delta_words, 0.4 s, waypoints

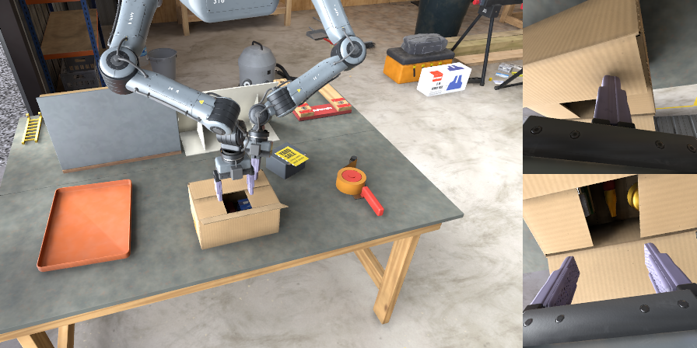R -70 795 925, 2 100 -6, 95 -1 31, 86. L -14 846 1071, -9 91 -41, 98 0 -22, 0. Base. Camera 999, 1 62 79, 100 -1 0

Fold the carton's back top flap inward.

R right 10 up 11 near 83 tipaway 2 tipleft 1 close 69 L right 1 down 3 near 1 tipaway 0 open 1 B500500500
